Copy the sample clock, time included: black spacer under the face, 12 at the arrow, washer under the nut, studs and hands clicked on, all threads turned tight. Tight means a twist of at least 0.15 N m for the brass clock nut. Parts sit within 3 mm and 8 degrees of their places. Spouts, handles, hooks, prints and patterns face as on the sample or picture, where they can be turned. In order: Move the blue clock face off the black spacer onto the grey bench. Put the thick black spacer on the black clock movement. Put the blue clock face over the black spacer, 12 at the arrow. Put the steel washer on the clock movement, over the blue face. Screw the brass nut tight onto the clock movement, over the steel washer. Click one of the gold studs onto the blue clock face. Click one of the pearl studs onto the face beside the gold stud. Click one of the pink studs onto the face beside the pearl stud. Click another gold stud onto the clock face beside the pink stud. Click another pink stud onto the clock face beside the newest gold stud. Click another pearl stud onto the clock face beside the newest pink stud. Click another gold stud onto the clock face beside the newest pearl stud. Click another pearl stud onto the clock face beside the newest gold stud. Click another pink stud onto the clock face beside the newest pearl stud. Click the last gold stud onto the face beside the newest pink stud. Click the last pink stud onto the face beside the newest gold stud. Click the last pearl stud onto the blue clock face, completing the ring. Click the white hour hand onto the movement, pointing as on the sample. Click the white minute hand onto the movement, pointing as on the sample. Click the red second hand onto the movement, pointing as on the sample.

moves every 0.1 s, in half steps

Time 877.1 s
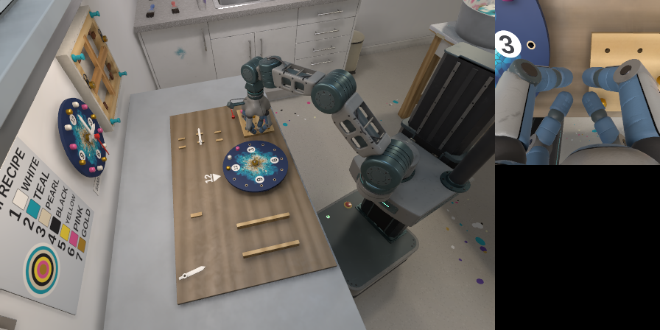C551 R502689457500600500554500584024t500479657i521500657m500522657r479500657e555615408

R569522576e524506535
R557530561t500499500
R536538538
R515538516
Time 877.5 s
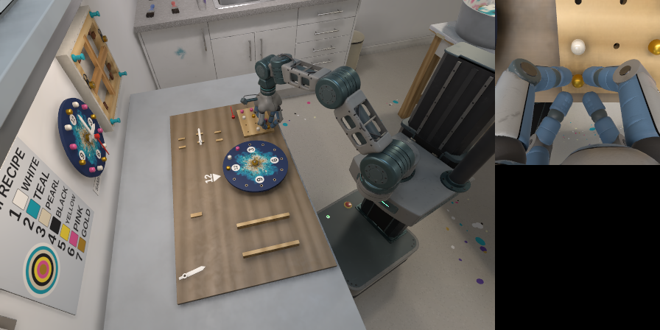C551 R512696468500600500554500584025t500478657i522500658m500522658r478500657e559617414

R503530503
hold
Ri501500500
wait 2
R499502498t500504500i495500500m500495500r505500500
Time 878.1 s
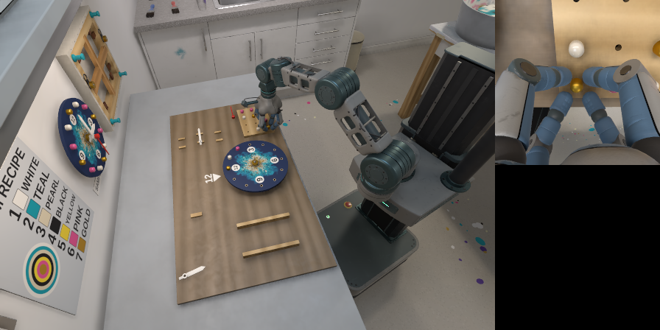C551 R513698468500600500554500584025t500478657i521500657m500522657r479500657e559618415

R499502496
Rt500504500i495500500m500495500
Rt500504500i495500500m500494500r505500500
Rt500504500i495500500r505500500
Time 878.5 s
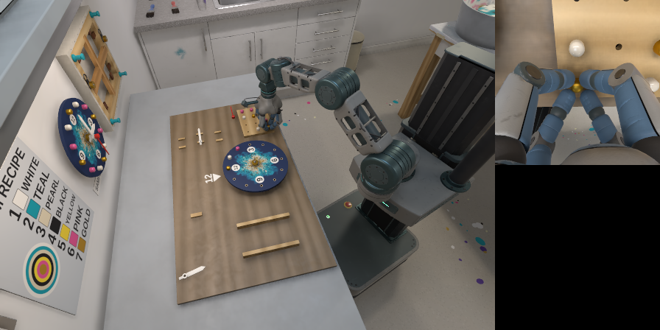C551 R513698468500600501555499584015t500483657i516500658m500517658r484500658e559618415

Rt500505500i495500500m500494500r505500500
Rt500499500i500500499m500494500r500500499
Rt500503498i494500497m500495497r505500497
Rt500505497i490500495m500492495r510500495
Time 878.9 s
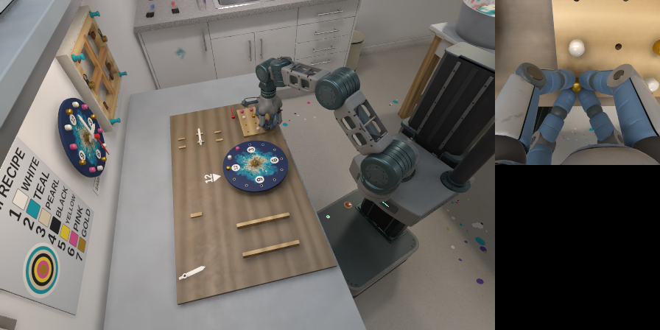C551 R513698468500600501555500584012t500484657i515500658m500514658r484500658e559618415

hold
R499492498i491500496r509500496
R499478498i492500496r508500496
R496462495
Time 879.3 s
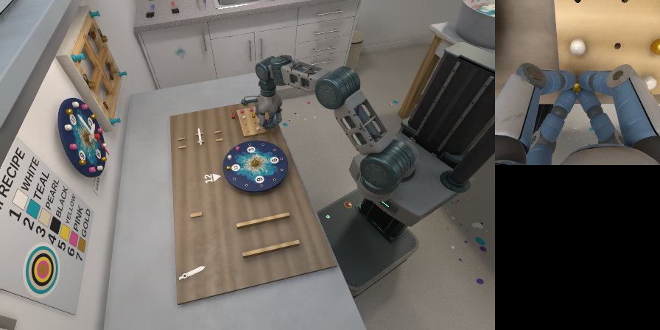C551 R512695467500600500554500584011t500484657i515500658m500514658r485500658e559617414

R490454488
R473458464
R455470438
R444476420
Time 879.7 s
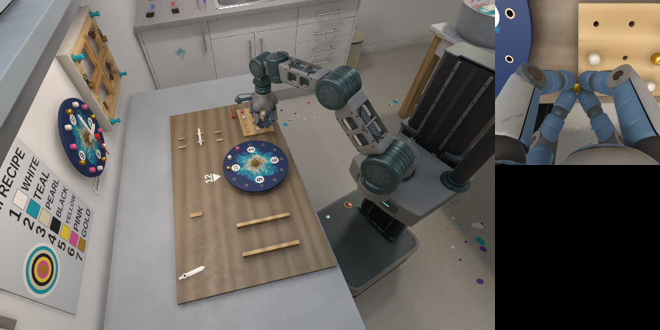C551 R506687458500600500554500584011t500484657i515500658m500514658r485500657e558614410

R443478418e484500459
R447480424e482502466
R451482429e481506470
R459486445e485502477
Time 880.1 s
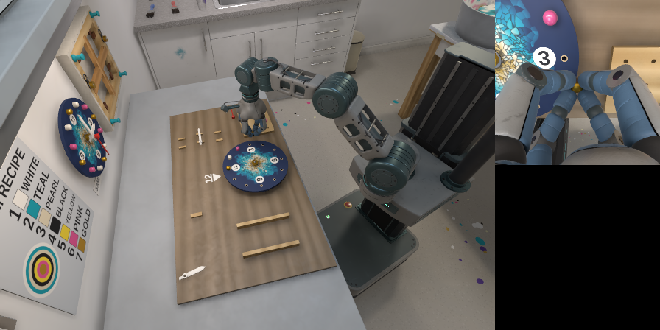C551 R495683443500600500554500584011t500484657i515500658m500514658r485500657e555614402

R472490460
R486494479
hold
hold
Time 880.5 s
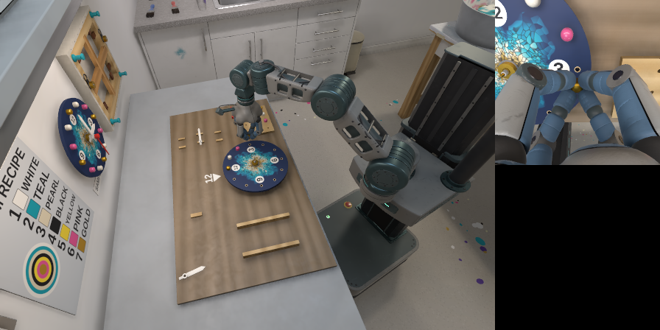C551 R492682439500600500554500584011t500484657i515500658m500514658r485500657e553614400

hold
R502514501
R502530501
R502538501
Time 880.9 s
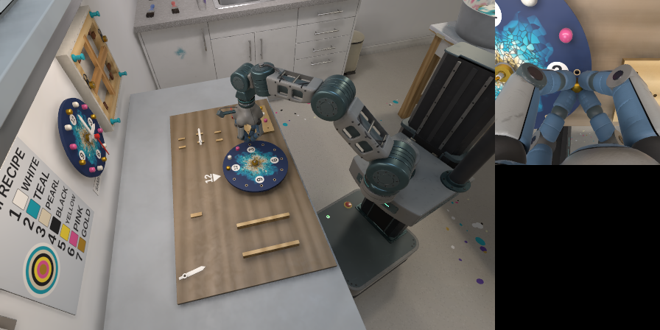C551 R492685439500600500554500584011t500484657i515500658m500514658r485500657e553615400

R501538502
R500532500
R500524500i491499496r508499496
R502512499i491499496r508499496
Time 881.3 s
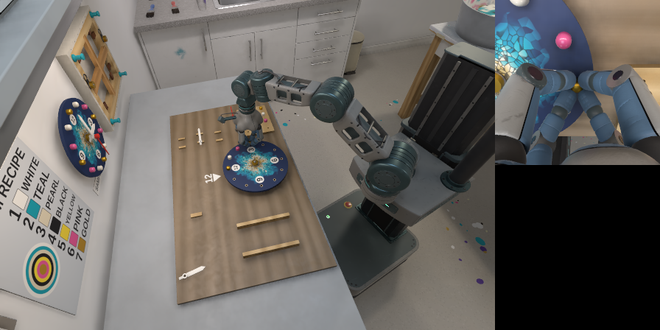C551 R493692439500600500554500584011t500484657i515500658m500514658r485500657e553616401

R500504500i491499496r508499496
Ri491499496r508499497
Ri491499496r508499497
Ri491499496r508499496
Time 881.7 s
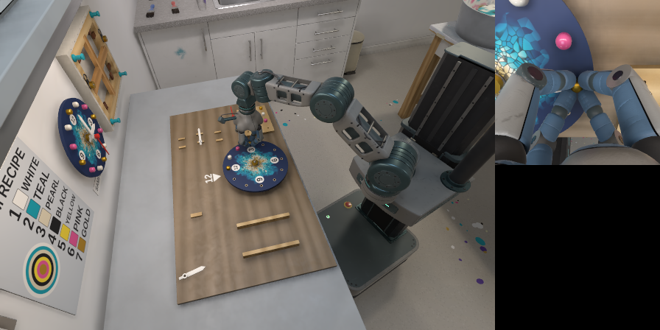C551 R493693439500600500554500584011t500484657i515500658m500514658r485500658e553616401

Rt500513493i480499488m500481489r520499488
R500498500t500523485i465499474m500466475r535499474
R500496500t500531477i454499459m500456461r545499460
Rt500529480i457499462m500458464r543499463
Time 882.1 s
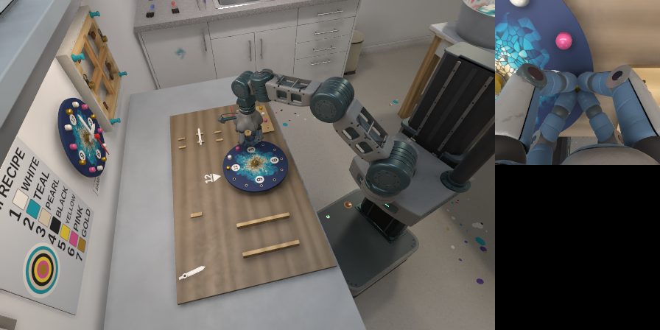C551 R493692439500600500554500584006t500487655i513500657m500512656r487500656e553616401

R501504498t500524484i461499468m500463470r538499469
R501514496t500520488i466499474m500468476r534499475
R502522493t500517490i470499479m500472480r529499479
R502532493t500513493i475498484m500477485r525498484
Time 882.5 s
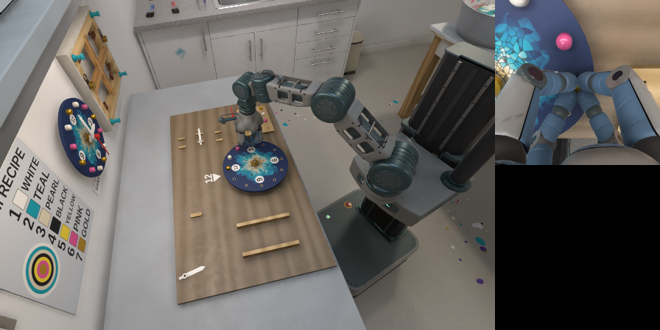C551 R493693439499600501555500584007t500487655i513500657m500512657r487500657e553616400

R502536491t500510495i480500489m500481489r519500489
Rt500507497i486500492m500487492r514500492
Rt500504499i489500495m500491495r510500495
Rt500502500i492500497m500493497r507500497
hold
R502530493i494500497m500495498r505500498
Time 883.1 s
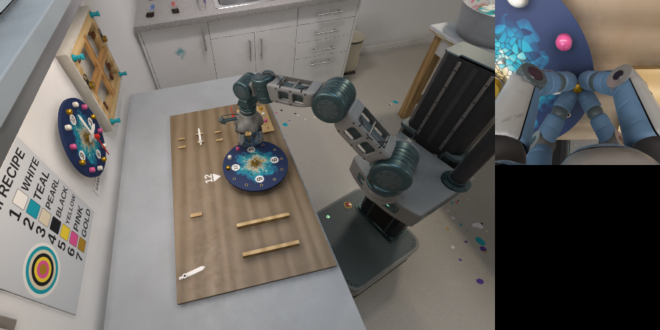C551 R492693439498600501555500584009t500486656i515500658m500514657r486500657e553616400

R501512496t500501500i498500499m500498499r502500499
R502490501t500499500i501500500m500501500r499500500
R506468513t500497500i503500500m500503500r497500500
R515454529t500495500i504500500m500505500r496500500
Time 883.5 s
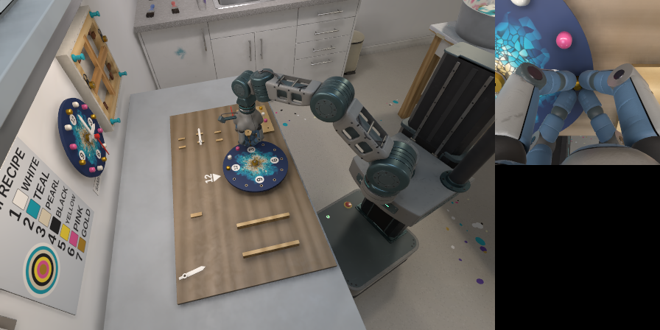C551 R493692439500600500554500584011t500485656i516500658m500515657r485500657e553615401

R528470561i506500500m500506500r494500500e506498529
R537496587t500496501m500505500e506506544
R544512602e503512555
R544516604t500498501r498500501e504512557
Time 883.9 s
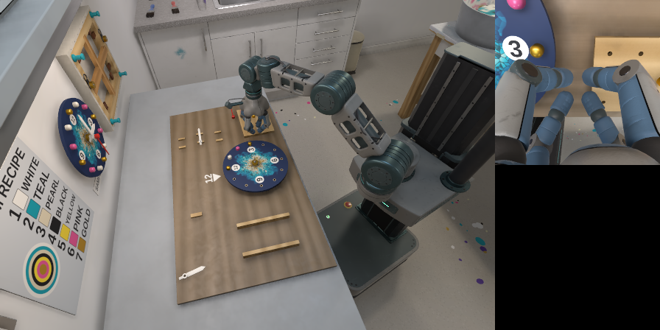C551 R500687455500600500554500584023t500479657i521500658m500521657r479500657e555616409

R545520600
R542518596
R535526578
R524534556
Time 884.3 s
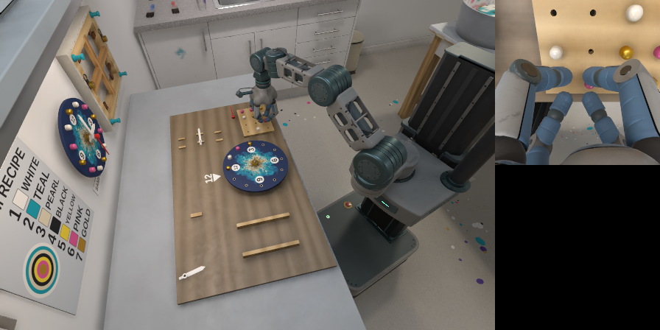C551 R509692475500600500554500584024t500478657i522500658m500522657r478500658e555619421

R512538528
R505534509
R502522499
hold
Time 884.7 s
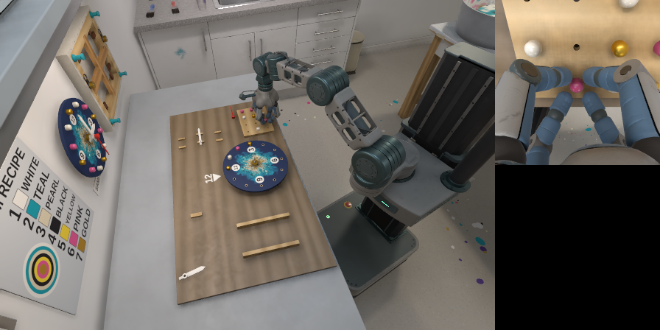C551 R510698479500600500554500584024t500478657i522500657m500522657r478500658e555621423

hold
Rt500505500i495500500m500496500r505500500
R498504499
Rt500505500i495500500m500496500r505500500
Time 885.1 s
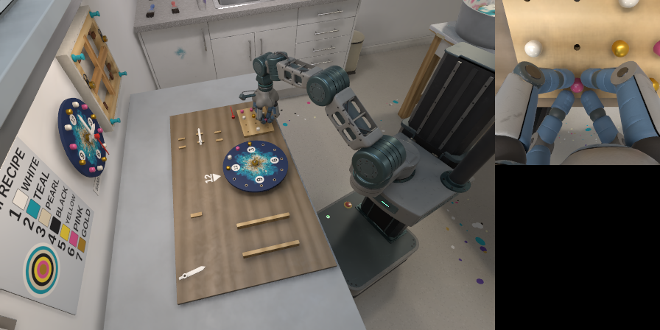C551 R510698479500600500554500584017t500483657i518500658m500519657r482500657e555621423

Rt500505500i495500500m500496500r505500500
R499504498t500505500i495500500m500496500r505500500
Rt500500499i497500500m500496501r506500500
Rt500499499i500500499m500501500r507500499
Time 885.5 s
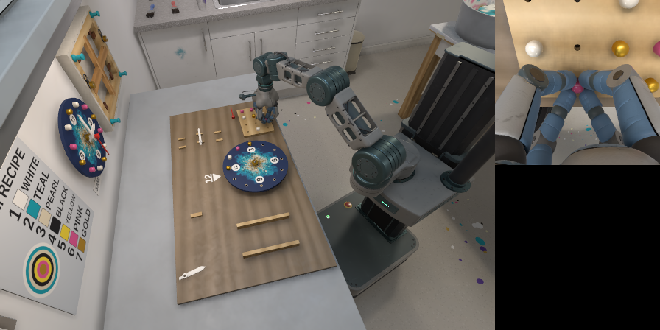C551 R510698479500600500554500584013t500484658i516500658m500516658r485500659e555621423

Rt500504499i495500498m500496498r504500498
Rt500508497i490500495m500492495r509500495
R498504499r508500495
R498492499t500506497
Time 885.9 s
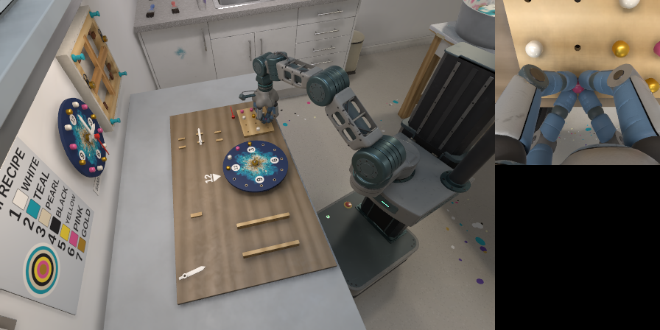C551 R510698479500600500554500584010t500486657i515500658m500515657r485500658e555621423

R499478496m500493497
R498466484r508500496
R496462464
R493464433
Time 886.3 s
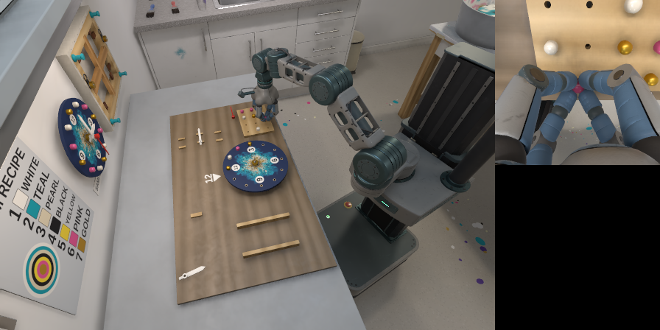C551 R510692475500600500554500584011t500486657i515500658m500515657r485500658e556618420

R491470409e521478436
R489474397
R489476397
R490476401
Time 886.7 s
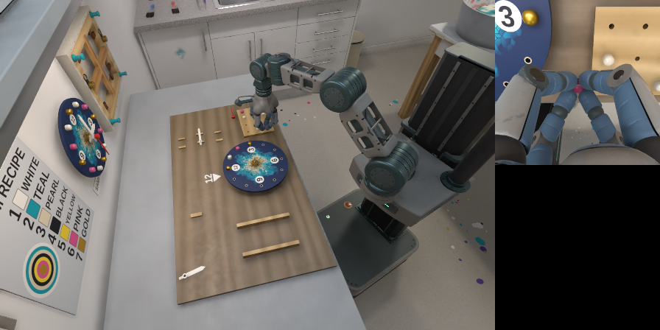C551 R507686452500600501554500584011t500486657i515500658m500515657r485500658e560613406

R490478407
R493482425
R493488448
R497494474
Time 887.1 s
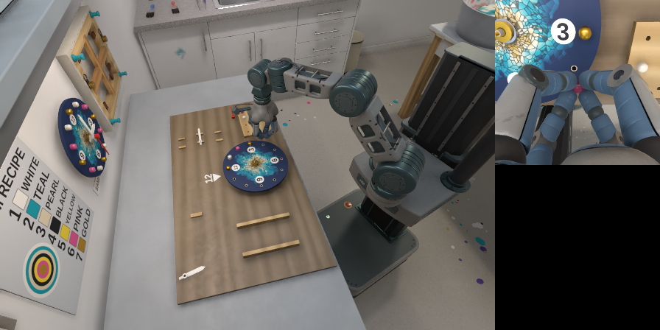C551 R506683438500600501554500584011t500486657i515500658m500515657r485500658e564609397

hold
hold
R501500502498500501500
hold
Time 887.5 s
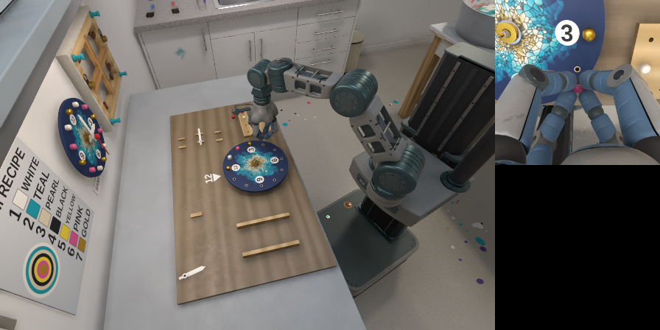C551 R506682438500600500554500584011t500486657i515500658m500515657r485500658e564608396

hold
hold
R499514498i490501496m499493497r507501497
R499530498
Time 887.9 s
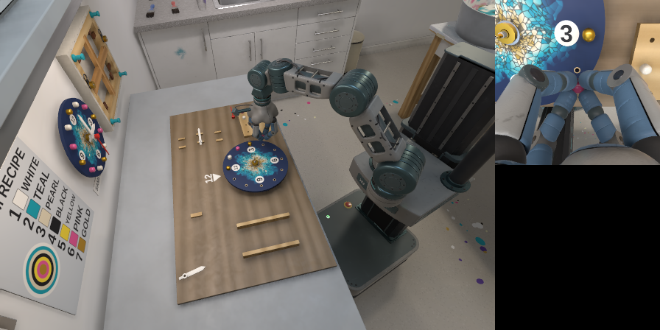C551 R506684438500600500555500584011t500486657i515500658m500516657r485500658e564609396

R499538498
R500536500
R500532500
R500524500i492501496m499494497r506501497
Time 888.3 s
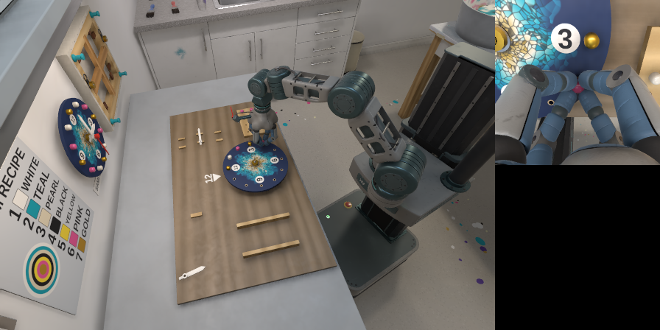C551 R506692438500600499554500584011t500486657i515500658m500516657r485500658e563610397

R500512500t500505498i493501496m499495498r505501497
Ri493501496m499495498r505501497
Ri493501497m499495498r505501498
Ri493501497m499495498r506501498
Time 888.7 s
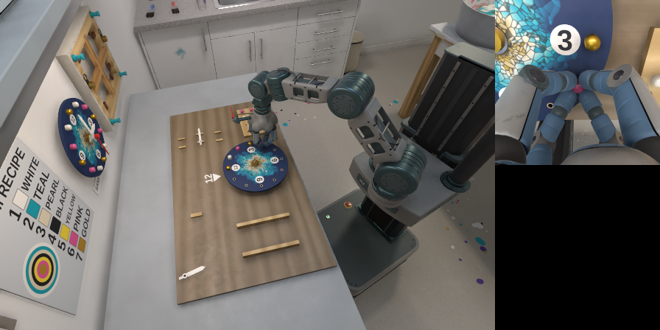C551 R506692438500600500554500584011t500486657i515500658m500516658r485500658e563611397

Ri493501497m499495498r506501498
Rt500510495i484501492m498487493r513501493
R500498500t500518489i472501482m498475484r525501484
R500496500t500525484i463501473m499466476r534501475
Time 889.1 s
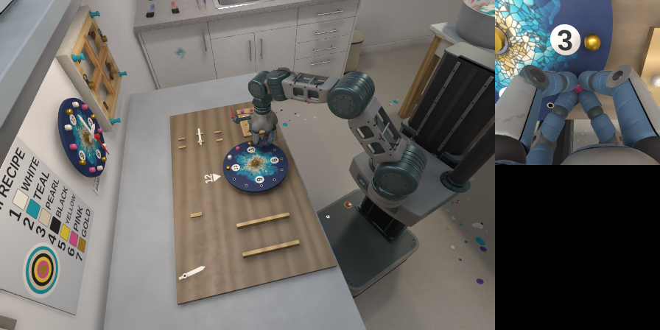C551 R506692438500600500554500584009t500487657i514500658m500515657r486500657e563611397

Ri464501473m499467476r534501476
R499504498t500520488i469501479m498472482r528501482
R499516496t500516490i475502483m498478486r522501486
R498524494t500512493i480502488m498483491r517502491e501514498
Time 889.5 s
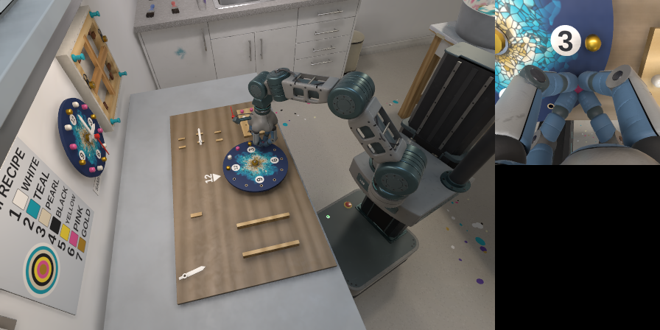C551 R506693437499600500555500584008t500488656i514500657m500514657r487500657e563611397

R498532494t500509496i486502492m498489494r511502494
R498536494t500505498i491500496m500493497r507500496
Rt500504498i492500496m500493497
Rr507500497
Rt500505498
hold
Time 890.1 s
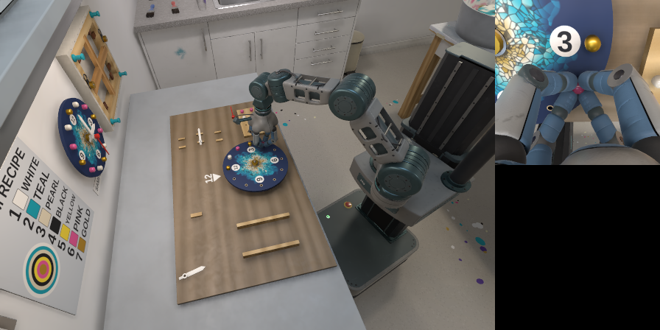C551 R506693437499600500555500584010t500487657i515500657m500515657r486500656e563612397

R498530494t500504499i493500498m500495498r506500498
R499512498t500501499i498500499m500498499r502500499
R501492502t500499500i501500500m500501500r499500500
R499468511t500497500i503500500m500503500r497500500
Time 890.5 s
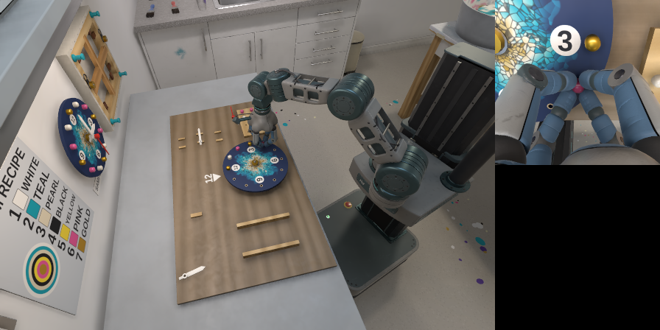C551 R506692438500600500554500584012t500486657i516500657m500516657r485500657e563612397

R497452526t500495500i505500500m500505500r495500500
R491468557t500494500i506500500r494500500
R487498587t500495501
R483518601m500502501
